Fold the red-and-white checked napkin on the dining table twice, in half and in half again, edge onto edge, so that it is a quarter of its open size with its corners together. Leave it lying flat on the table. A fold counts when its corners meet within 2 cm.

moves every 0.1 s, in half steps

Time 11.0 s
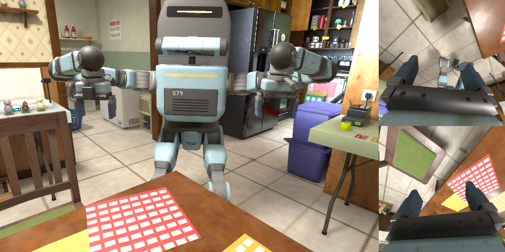C517 R426553436500600500600500495094e362522511 L569547429500600500400500505094e640516498

hold
Re500490502
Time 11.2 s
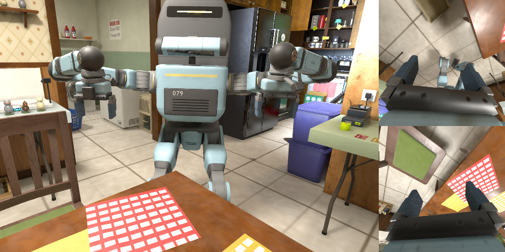C517 R426553436500600500600500495094e362522511 L569547429500600500400500505094e640516498

Re501474506
Re503464508
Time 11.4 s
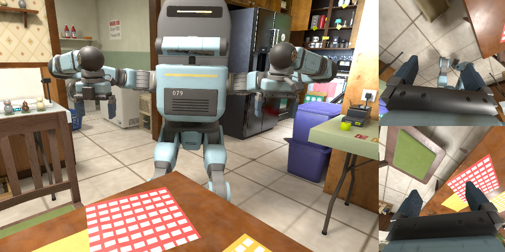C517 R426553436500600500600500495094e362520512 L569547429500600500400500505094e640516498

hold
hold
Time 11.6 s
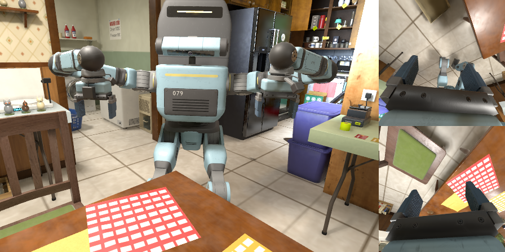C517 R426553436500600500600500495094e362517512 L570547429500600500400500505094e640516498

hold
R501500496500502500500 L477504495500506500496
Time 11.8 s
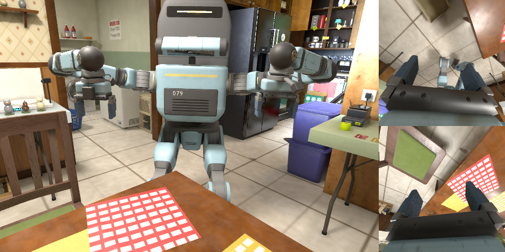C517 R426553436500600500600500494094e362517512 L569547429500600500400500506094e640516498

R505500491500506500495 L452512488500514500488
R508502485500510500500 L424524478500522500500
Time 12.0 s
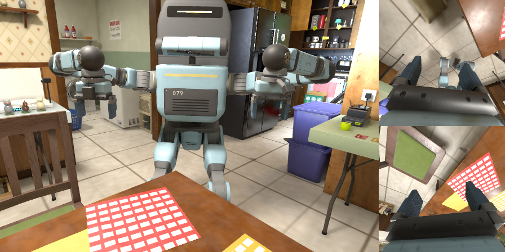C517 R427553435500600500600500491094e363517512 L562549427500600500401500513082e637516495

R511502480500512500492e518490485 L401532471500528500492e427504451
R513500478500512500500 L393540470500532500500e416508449
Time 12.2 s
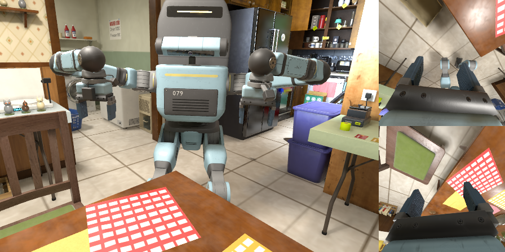C517 R428553432500600500599500487086e365516510 L550553423500600500403500524074e629517489

R513500478500512500497 L395544472500534500492e415514453
R513502478500512500500 L399550473500532500500
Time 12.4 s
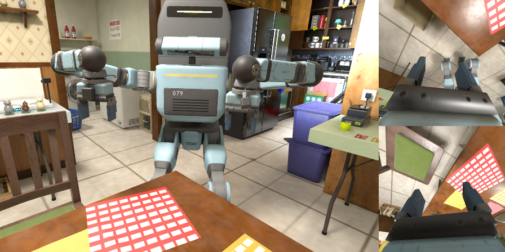C517 R430553430500600500598500482083e367516508 L539559420500600501407500537066e619519484

R513500478500512500497 L399554473498532500492
R511500478500514500500 L399558473498532500500
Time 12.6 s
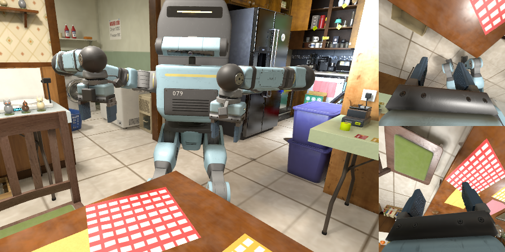C517 R431553427500600501597500477080e369516506 L528565417500600500412500548058e609522480

R513500478500514500496 L404560475500532500492e409532470
R513500478500512500500 L406566475500532500500e408532476
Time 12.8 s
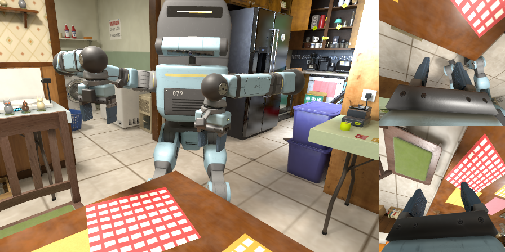C517 R433554425500600501596500472076e372515505 L517572415500600501419500559050e599526476

R513500478498512500500 L408570474498532500495e409536482
R513500480498512500500 L412574476498532502500e409544486
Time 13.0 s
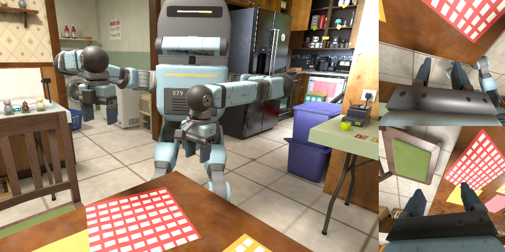C517 R434554422500600500595500467076e374515503 L507580412500600500427500568045e588530474

R513500480500514500500 L416580477500532500500e404546493
R513500478500514500500 L422586478498532500500e407550497
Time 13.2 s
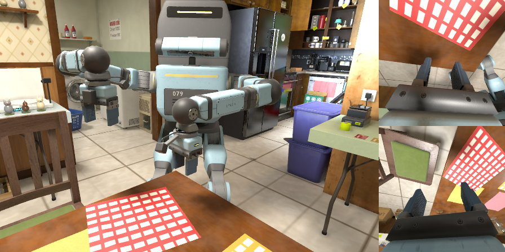C517 R436554420500600500593500462076e376515501 L497589409500600501436500577045e577535473

R511500478500512500500 L431588479498532500500e411552502
R512498482500510500500 L447584485498528500500
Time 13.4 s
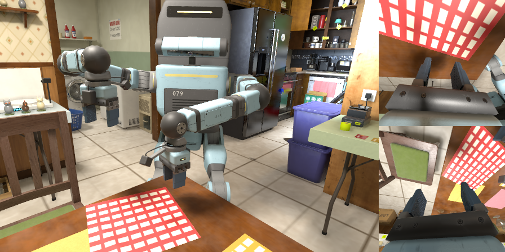C517 R437554418500600500591500458076e379515500 L490599408500600500446500584045e567541473

R510500485500508500500 L464576491498524500500
R506500487500506500500 L481558493500518500500
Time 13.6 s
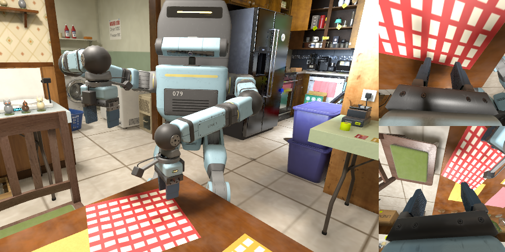C517 R438553416500600501590500456076e381515498 L487607407500600500453500588045e560546474

R505500493500504500500 L492540497500512500500
R502500498 L498520500
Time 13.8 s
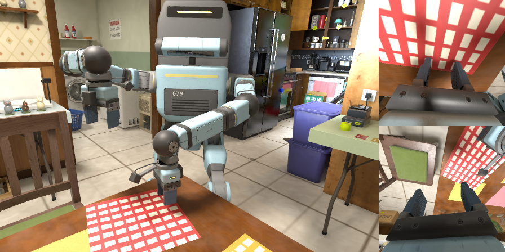C517 R438553416500600501589500454076e382515498 L486610407500600500456500590045e558549474

L502506500
hold
hold
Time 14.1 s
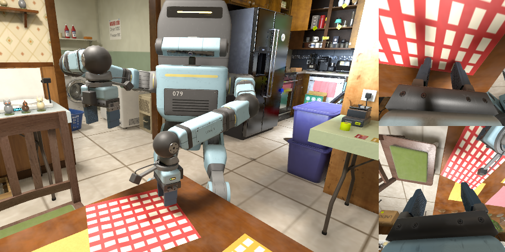C517 R438553416500600501589500454076e382515498 L486610406500600500456500590045e558550474

L498510502
L499520504
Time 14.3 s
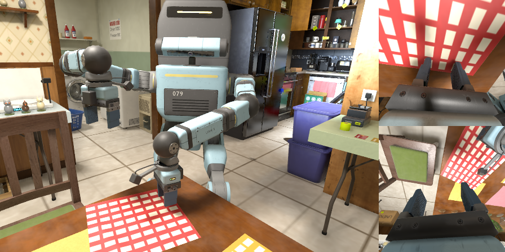C517 R438553416500600501589500454076e382515498 L486611406500600500456500590045e558550475

L498520502
R500500500500502500500 L500514502
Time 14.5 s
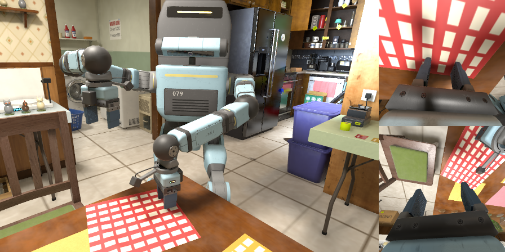C517 R438553416500600501589500454076e382515498 L486613407500600500456500590045e558551475

L505508505
L510504511
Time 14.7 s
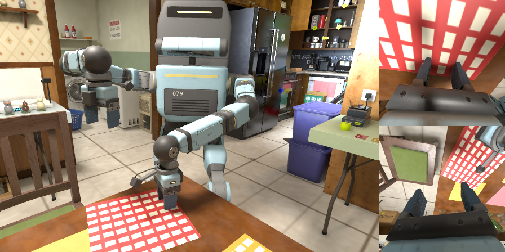C517 R438553416500600501589500454076e382515498 L486614407500600500456500590045e559552475

L519504518e538490495
L521504523
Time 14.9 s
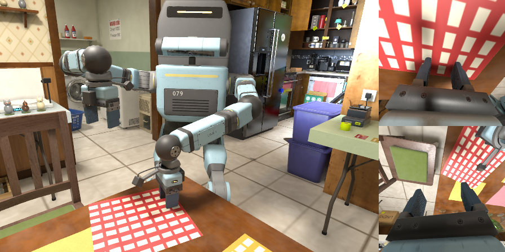C517 R438553416500600501589500454076e382515498 L488614409500600500456500590045e562551474

L521504521
L514502516
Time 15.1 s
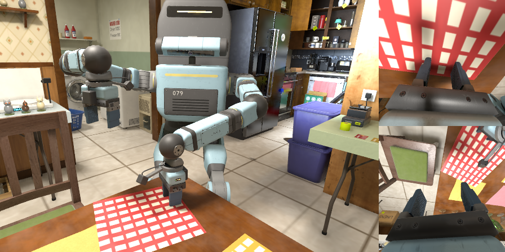C517 R438553416500600500589500454076e382515498 L490614412500600500456500590045e567550473

L507494507
L504484499
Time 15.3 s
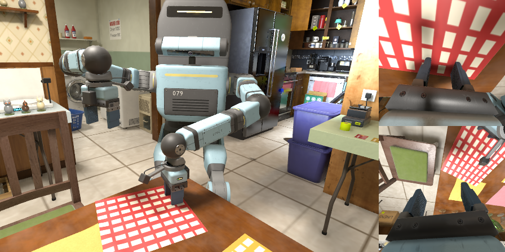C517 R438554416500600501589500454076e382515498 L491614413500600500456500590045e569550473

L514476482
L523476465
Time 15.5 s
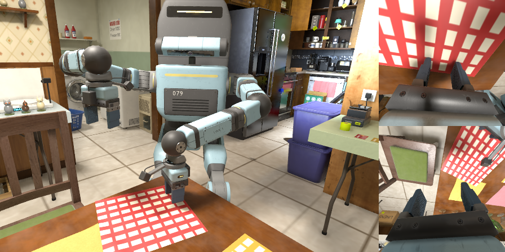C517 R438553416500600501589500454076e382515498 L492611411500600500456500590045e569548473

L525490460
R502502498500500500496 L520504467
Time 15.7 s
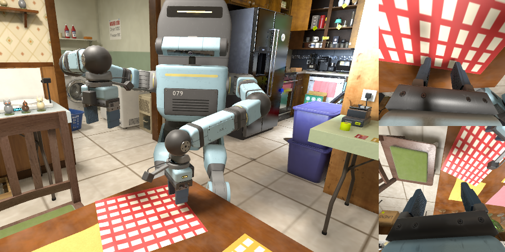C517 R438553416500600501589500454076e382515498 L495609406500600500456500590045e568548473

R508510487500504500500 L512508482
R516522472500510500492
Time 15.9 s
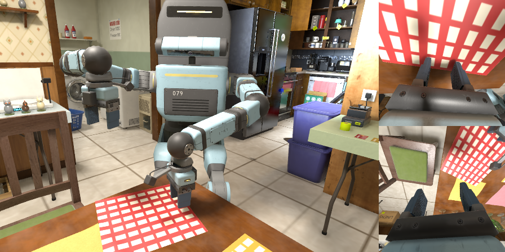C517 R439554414500600500588500453072e383515497 L497610404500600500456500590045e567549473

R526542456500518500500
R531560447500524500494 L500500500
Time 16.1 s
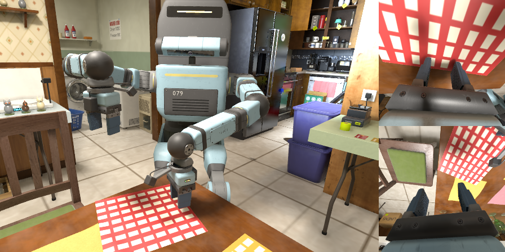C517 R442558410500600501585500447065e388518494 L497610404500600500456500590045e567549473

R533572447498524500500
R530576452498524500494
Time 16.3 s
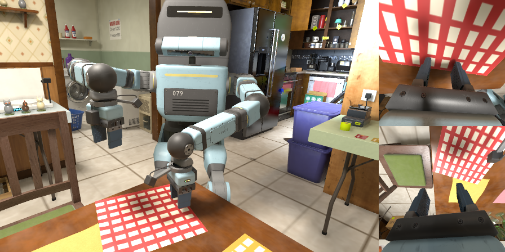C517 R445567404500600501579500439059e394522490 L497610404500600500456500590045e567549473

R528578456498526500500
R526582456500526500493
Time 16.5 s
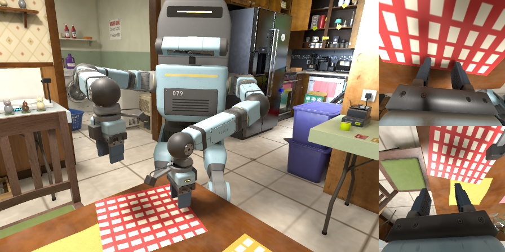C517 R448575399500600500573500431053e401527487 L497610404500600500456500590045e567549473

R525584458500526500500
R523586461498526500500
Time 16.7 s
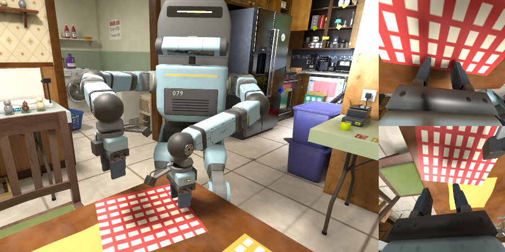C517 R451584394500600501566501425046e408532484 L497610404500600500456500590045e567549473

R523586463498526500500
R521584465498524500500
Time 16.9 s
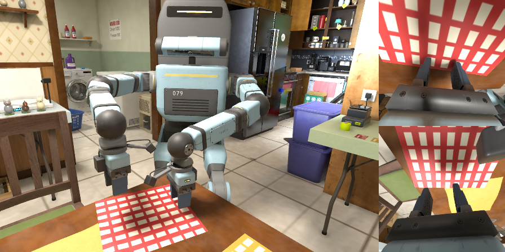C517 R454594390500600501558500418046e416538482 L497610404500600500456500590045e567549473

R516576472498522500500
R511564480498518500500
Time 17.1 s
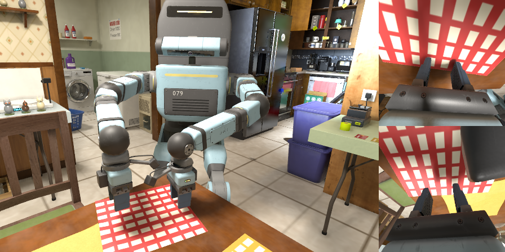C517 R456603387500600500550500414046e423544481 L497610404500600500456500590045e567549473

R508546487500514500500
R505532491500510500500
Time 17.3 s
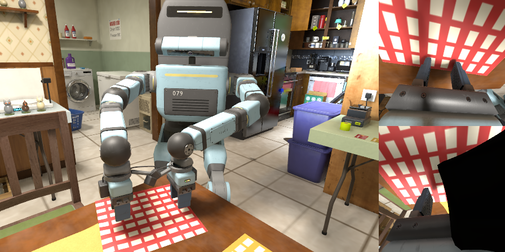C517 R457608385500600501545500411046e430548480 L497610404500600500456500590045e567549473

R501516496
R500504500
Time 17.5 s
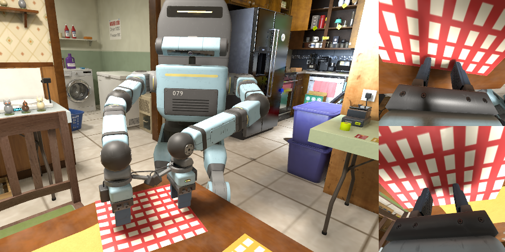C517 R457611385500600500544500410046e432550480 L497610404500600500456500590045e567549473

hold
R500500500
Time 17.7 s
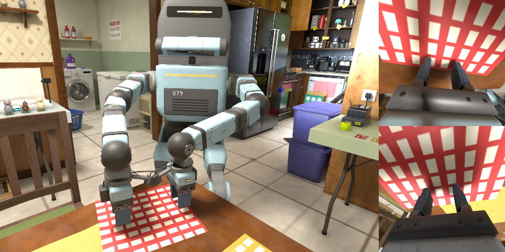C517 R457610385500600500544500410046e431550480 L497610404500600500456500590045e567549473

R500502498 L500502498
R500510498 L500510498
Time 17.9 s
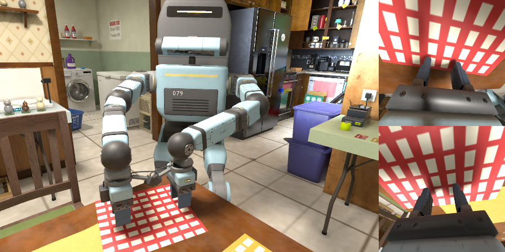C517 R457611385500600500544500410046e432550480 L497610404500600500456500590045e567549473

R500520500 L500518500
R500520500 L500520500
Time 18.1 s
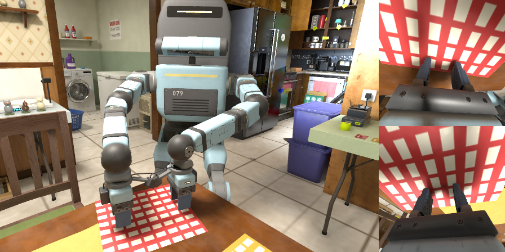C517 R457613385500600500544500410046e433551481 L497612404500600500456500590045e567550473

R500514500 L500516500
R500508500
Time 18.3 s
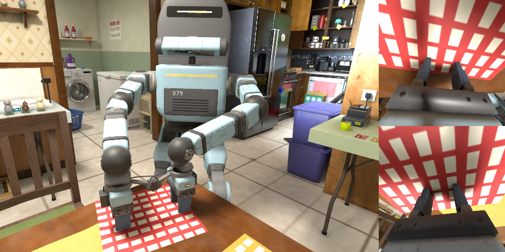C517 R457614385500600500544500410046e434552481 L497614404500600500456500590045e567551473

R500504500500500500495 L500504500500500500496
hold
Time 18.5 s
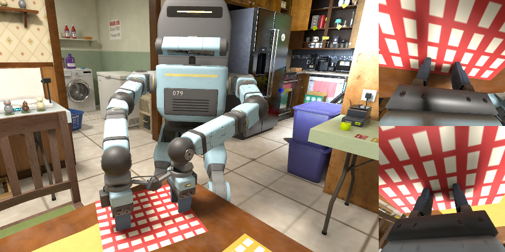C517 R457614385500600500544500410046e434552481 L497614404500600500456500590045e567551473

R500504500500500500490 L500504500500500500490
hold
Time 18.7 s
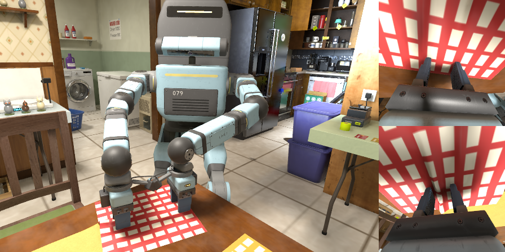C517 R457614385500600500544500410036e434552481 L497614404500600500456500590045e567551473

R500504500500500500492 L500504500500500500490
hold
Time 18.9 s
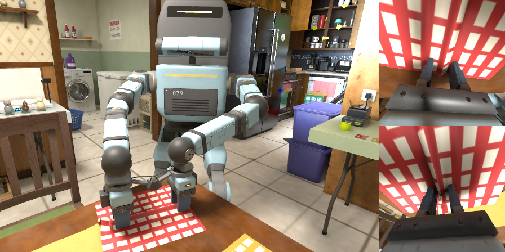C517 R457614385500600500544500410028e433552481 L497614404500600500456500590035e567551473

R500504498500500500490 L500504498500500500490
L500504498500500500490
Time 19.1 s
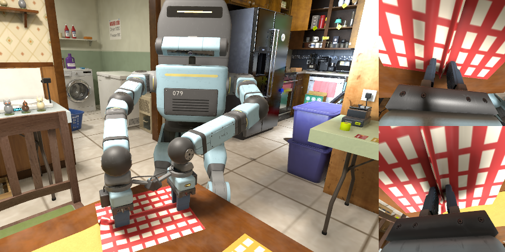C517 R457614385500600500544500410018e434552481 L497614404500600500456500590025e567551473

R502504500500500500491 L500504500500500500490
R502504500500500500491 L500504500500500500490
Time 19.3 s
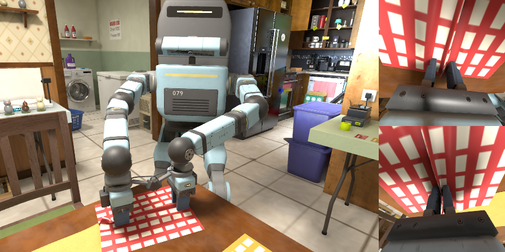C517 R457614385500600500544500410008e434552481 L497614404500600500456500590025e567551473

R500504500500500500495 L500504500500500500490
L500504500500500500492
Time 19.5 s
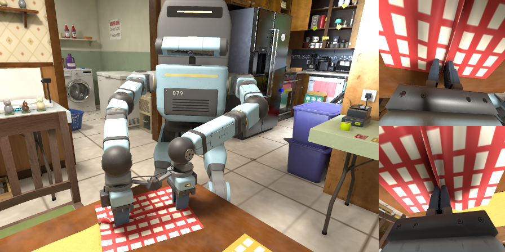C517 R457614385500600500544500410002e433552481 L497614404500600500456500590015e567551473

L500504500500500500492
L500504500500500500495
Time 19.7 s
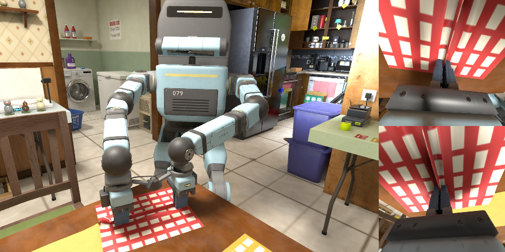C517 R457614385500600500544500410002e433552481 L497614404500600499456500590004e567551473

hold
R500498500 L500500500
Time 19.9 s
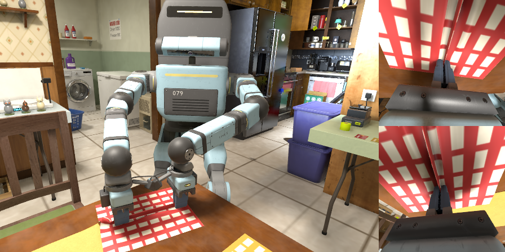C517 R457614385500600500544500410002e433552481 L497614404500600499456500590002e567551473

R500492498 L500492498e498488498
R500478498 L502478498
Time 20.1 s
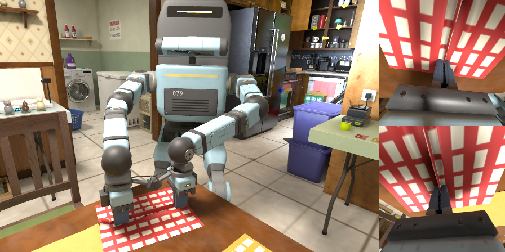C517 R457614384500600500544500410002e433552481 L497613404500600500456500590002e567550473

R502462498 L502462498
R503446494498500498500 L503446494498500498500
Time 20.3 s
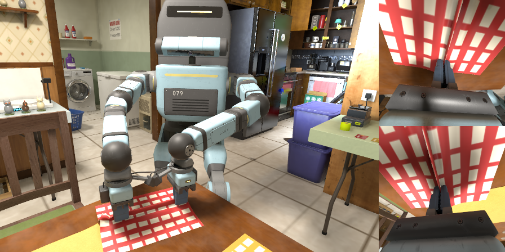C517 R457609384500600500544500410002e432550480 L497609404500600499456500590002e568548473

R507434489494500497500 L506434487493500495500
R506428485489500495500 L508430483491500495500
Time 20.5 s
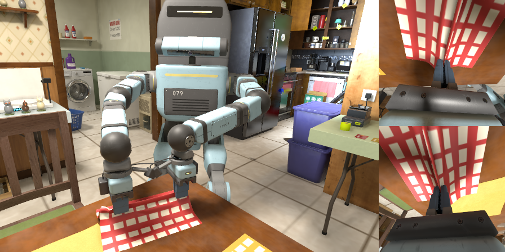C517 R458602383501600498544497410002e431546480 L497602402502600497456503590002e568544473

R509428481487500494500 L509428481489500495500e502452500
R511436478489500493500 L511434480487500494500
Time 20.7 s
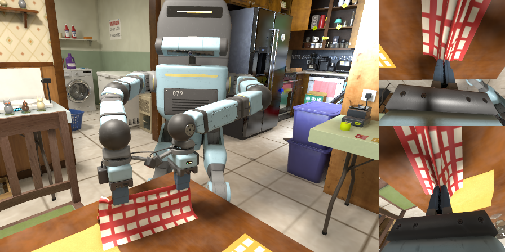C517 R459594381503600493544492410002e429541480 L498594400503600493456508590002e568539473

R509442479489500493500 L511442480487500494500
R510452483489500495500 L508454483489500495500
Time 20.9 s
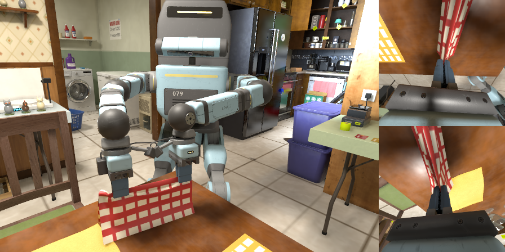C517 R460587378506599488544487411002e430539480 L500587398506599488457513589002e569535473

R506468487491500495500 L506466485491500495500
R503484492 L503484492
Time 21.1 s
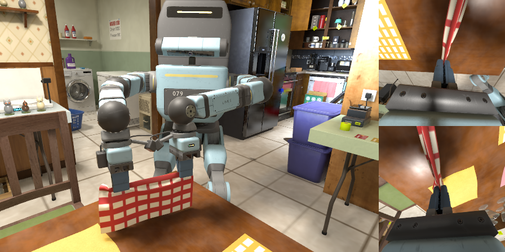C517 R461583377508599485543483411002e430537480 L500583396507599485457517589002e569533473

hold
hold
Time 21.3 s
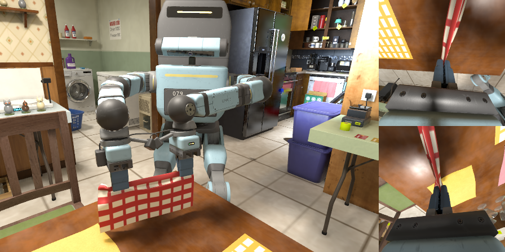C517 R460583377508598485543483411002e430537480 L500583396508598484457517589002e568533473

hold
hold
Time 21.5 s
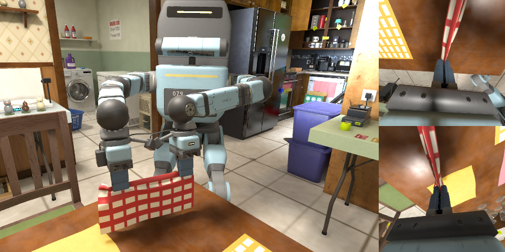C517 R460583377508598485543483411002e430537480 L500583396508598484457517589002e568533473

R494510513492500497500e426488508 L494508515491500495500
R486518528483500492500e369480516 L486518528483500492500
